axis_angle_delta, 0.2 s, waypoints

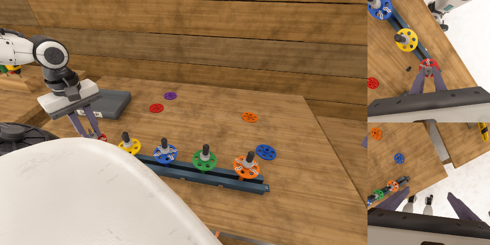R 503 -70 293, 0 0 -100, 0 -100 0, 128. L 150 536 124, 0 0 -100, -99 -16 -1, 25. Base. Head 49 42. Camera 125 63 514, 49 56 -67, 75 -66 0

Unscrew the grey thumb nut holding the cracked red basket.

right position: 0.0 0.0 0.0
left position: 0.0 0.0 0.0; rotation: -0.01 0.01 1.00 29.0; gripper: 0.0
base: 0.0 0.0 0.0
